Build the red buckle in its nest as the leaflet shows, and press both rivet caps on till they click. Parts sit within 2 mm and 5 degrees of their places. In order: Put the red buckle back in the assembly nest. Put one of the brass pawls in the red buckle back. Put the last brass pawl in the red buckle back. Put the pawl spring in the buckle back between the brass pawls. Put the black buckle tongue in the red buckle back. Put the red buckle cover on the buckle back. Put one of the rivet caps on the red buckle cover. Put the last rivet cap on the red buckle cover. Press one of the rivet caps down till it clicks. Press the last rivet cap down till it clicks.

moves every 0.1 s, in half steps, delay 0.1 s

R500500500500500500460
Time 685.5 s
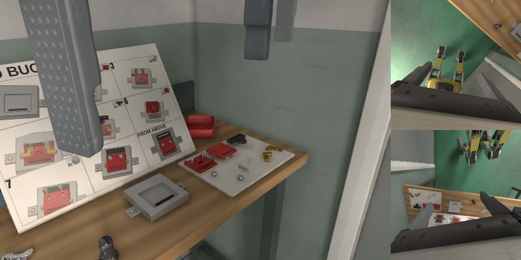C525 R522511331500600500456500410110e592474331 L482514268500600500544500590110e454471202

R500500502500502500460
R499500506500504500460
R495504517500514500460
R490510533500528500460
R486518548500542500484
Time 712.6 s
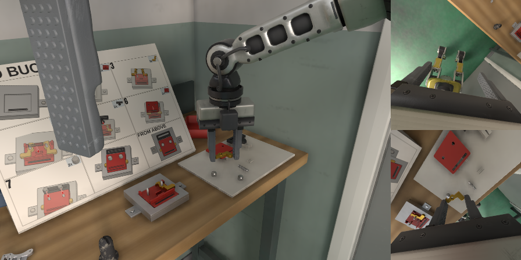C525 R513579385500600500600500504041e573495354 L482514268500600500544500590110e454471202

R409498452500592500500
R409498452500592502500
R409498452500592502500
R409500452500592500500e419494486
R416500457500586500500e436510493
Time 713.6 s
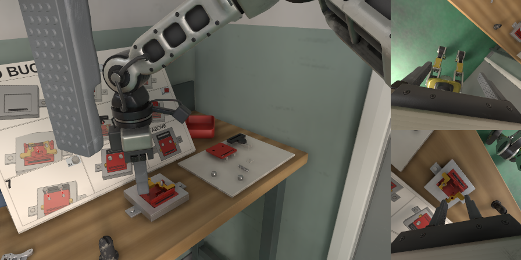C525 R474580364500600500525500403041e534487349 L482514268500600500544500590110e454471202

R498504500
R500502500
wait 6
R500500500
R502504500
R502506500
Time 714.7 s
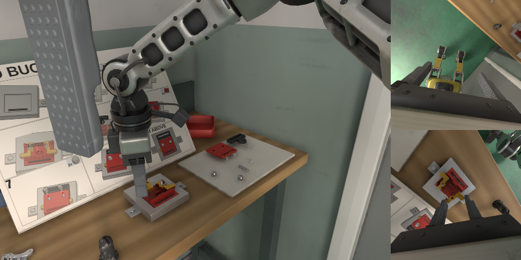C525 R473581364500600500524500403041e533488349 L482514268500600500544500590110e454471202

R502508500
R500508498
R500510498
R500510500
R500510500
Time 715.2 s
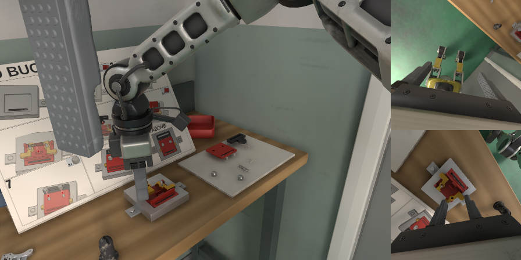C525 R474583364500600500524500403041e533489349 L482514268500600500544500590110e454471202

R500510500
R500510500
R500508500
R500508500
R500508500
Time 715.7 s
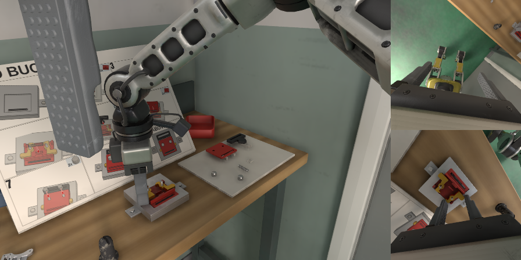C525 R474585364500600500524500403041e532490350 L482514268500600500544500590110e454471202

hold
hold
hold
R500498500500500500510
R500498500500500500505
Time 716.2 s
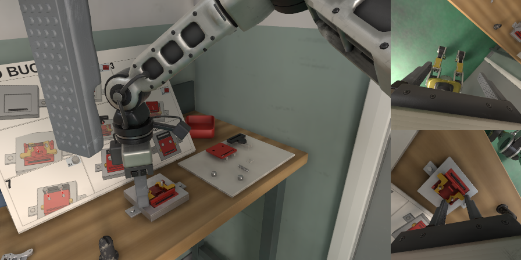C525 R474586364500600500524500403041e531490350 L482514268500600500544500590110e454471202

R500500500
hold
R500492500
R500478500
R502466500
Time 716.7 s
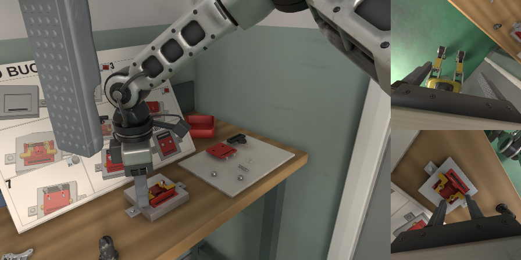C525 R474585364500600500524500403046e532490350 L482514268500600500544500590110e454471202

R506462503
R517472509500496500500
R535488518500490500500
R558498530500484500500
R575500537500480500500
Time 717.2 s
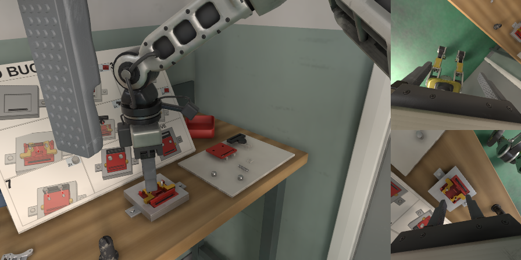C525 R479578367500600500529500404046e538486350 L482514268500600500544500590110e454471202

R588500543500478500500e586514521
R592500546500476498500e592522518
R594502546500476498500e591526511
R594502546500476500500e588526505
R592500546500476500500e585528500
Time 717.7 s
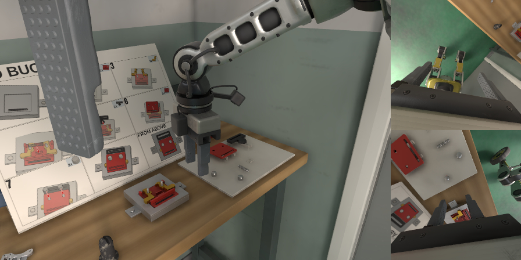C525 R503578379500600500548500412046e560491354 L482514268500600500544500590110e454471202

R592500546500476498500
R584502543500476498500
R573504537500480500500
R554510529500486498500
R533522518500492498500
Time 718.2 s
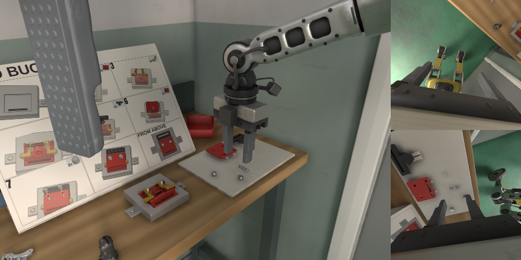C525 R525579390499600500565500424046e580497353 L482514268500600500544500590110e454471202

R517526509
R506522503
R500514500
hold
hold
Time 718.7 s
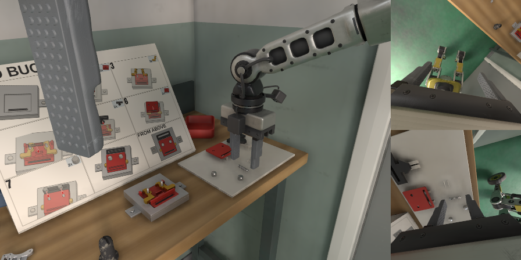C525 R528584392500600500567500426046e581500353 L482514268500600500544500590110e454471202

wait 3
R500506502500502500493
R497512504500506500500
R498516502500506500500
R500514500500504500500
R500512500
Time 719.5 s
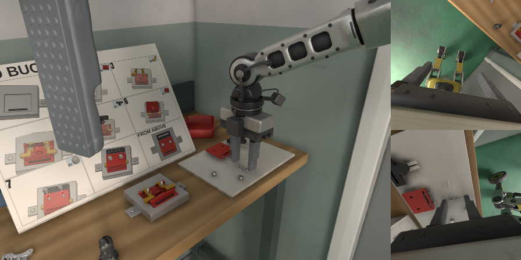C525 R527586392500600500565500424039e581502354 L482514268500600500544500590110e454471202

R500508502
hold
R500500500
hold
hold
R500500500500500500479
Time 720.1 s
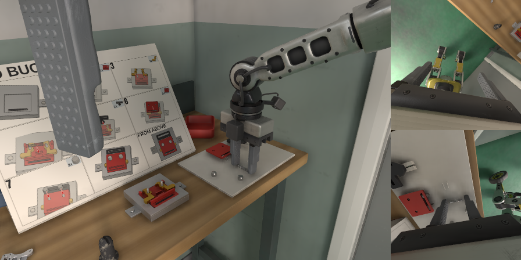C525 R527588392500600500564500423039e581503354 L482514268500600500544500590110e454471202

hold
hold
hold
R498496500
R500482500
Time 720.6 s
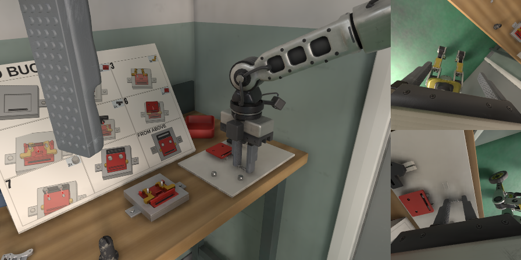C525 R527588392500600500564500423029e581503354 L482514268500600500544500590110e454471202

R500464500
R496456497500496500500
R491458494500490500500
R474474485500474500500
R454490474500452500500
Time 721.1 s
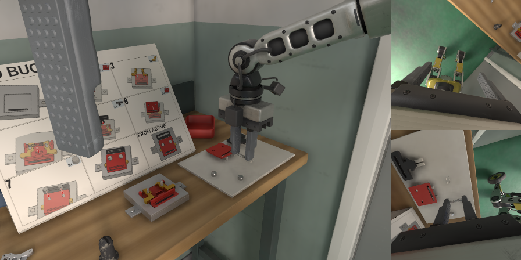C525 R526579391500600500568500427029e581498353 L482514268500600500544500590110e454471202

R432500460500430500500
R417502453500414500500
R407500448500406500500
R403500447500402502500
R403500447500402502500
